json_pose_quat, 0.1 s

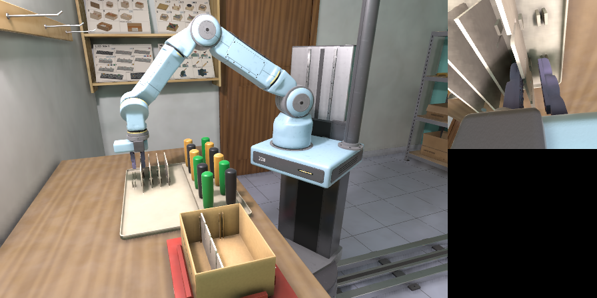R 562 -274 68, 0 0 -100, 87 -50 0, 18. Camera 996 536 427, -68 -66 -33, -69 72 -2
{"arm": {"position": [0.562, -0.274, 0.068], "rotation": [0.001, 0.866, 0.501, -0.001], "gripper": 0.018}}

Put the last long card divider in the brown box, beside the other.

{"arm": {"position": [0.563, -0.273, 0.068], "gripper": 0.000}}
